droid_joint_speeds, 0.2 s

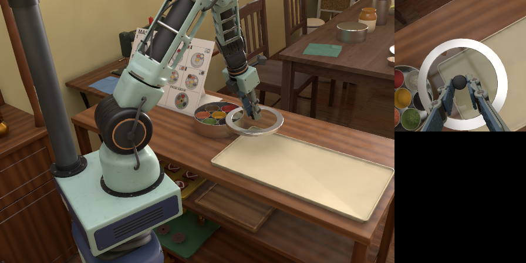R joints 9 34 39 114 -60 30 -114, 540 175 977, 35 3 -94, 10 -100 0, 26. Torso joints 421. Base. Camera -225 -736 1617, 44 74 -51, 84 -54 -6

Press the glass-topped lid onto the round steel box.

[-0.32, 0.17, 0.14, -0.20, -0.03, 0.11, -0.12, 1.00, 0.000, 0.000, 0.000, 0.00]
